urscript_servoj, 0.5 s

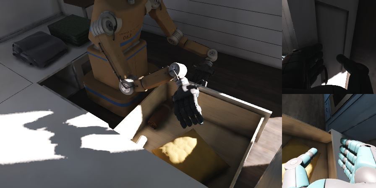R joints 55 14 101 -30 -84 84, 806 -328 457, 68 -51 -52, -8 -76 64, 76, tips 0 -54 180, 43 48 183, 14 48 183, -14 48 183, -43 48 183. L joints 40 28 71 84 -84 -94, 597 153 220, 0 -84 -54, -1 54 -84, 46, tips 0 40 180, 43 -31 184, 14 -31 184, -14 -31 184, -43 -31 184. Torso joints 6. Camera 1056 -993 1263, -49 56 -67, 79 60 -7
servoj([0.9562, 0.2498, 1.7584, -0.5152, -1.4646, 1.4707]) # right
rq_move(132) # right
set_thumb([0.000, -0.054, 0.180]) # right
set_index([0.043, 0.048, 0.183]) # right
set_middle([0.014, 0.048, 0.183]) # right
set_ring([-0.014, 0.048, 0.183]) # right
set_little([-0.043, 0.048, 0.183]) # right
servoj([0.7010, 0.4963, 1.2467, 1.4668, -1.4666, -1.6341]) # left
rq_move(181) # left
set_thumb([0.000, 0.040, 0.180]) # left
set_index([0.043, -0.031, 0.184]) # left
set_middle([0.014, -0.031, 0.184]) # left
set_ring([-0.014, -0.031, 0.184]) # left
set_little([-0.043, -0.031, 0.184]) # left
set_torso([0.006])

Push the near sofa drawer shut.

servoj([1.0829, 0.2170, 1.6036, -0.6329, -1.5799, 1.8158]) # right
rq_move(159) # right
set_thumb([0.000, -0.045, 0.180]) # right
set_index([0.043, 0.039, 0.183]) # right
set_middle([0.014, 0.039, 0.183]) # right
set_ring([-0.014, 0.039, 0.183]) # right
set_little([-0.043, 0.039, 0.183]) # right
servoj([0.7301, 0.3328, 1.3196, 1.2988, -1.4672, -1.4819]) # left
rq_move(211) # left
set_thumb([0.000, 0.031, 0.180]) # left
set_index([0.043, -0.021, 0.184]) # left
set_middle([0.014, -0.021, 0.184]) # left
set_ring([-0.014, -0.021, 0.184]) # left
set_little([-0.043, -0.021, 0.184]) # left
